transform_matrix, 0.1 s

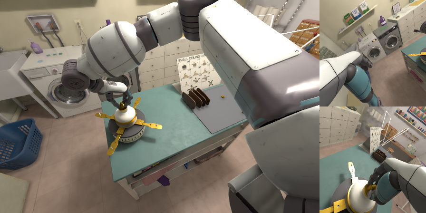R 644 -41 237, 0 -1 -100, 13 -99 1, 15, tips 21 40 153, 35 74 155, 8 76 154. L 455 477 558, 0 0 -100, -100 0 0, 119, tips 21 14 152, 30 -130 154, 6 -130 154. Base. Head -25 46. Camera 150 -34 686, 63 -29 -72, -42 -91 0
right matrix: 0.991 0.131 -0.005 0.644 0.131 -0.991 -0.006 -0.041 -0.005 0.005 -1.000 0.237; gripper: 0.015; thumb: 0.021 0.040 0.153; index: 0.035 0.074 0.155; middle: 0.008 0.076 0.154
left matrix: -0.001 -1.000 0.002 0.455 -1.000 0.001 0.001 0.477 -0.001 -0.002 -1.000 0.558; gripper: 0.119; thumb: 0.021 0.014 0.152; index: 0.030 -0.130 0.154; middle: 0.006 -0.130 0.154
base: 0.000 0.000 0.000
head: -0.437 0.804

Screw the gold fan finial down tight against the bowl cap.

right matrix: 0.989 0.148 -0.005 0.644 0.148 -0.989 -0.006 -0.043 -0.005 0.005 -1.000 0.239; gripper: 0.016; thumb: 0.021 0.039 0.153; index: 0.035 0.075 0.154; middle: 0.008 0.077 0.154
left matrix: -0.001 -1.000 0.003 0.454 -1.000 0.001 0.001 0.477 -0.001 -0.003 -1.000 0.558
head: -0.436 0.804
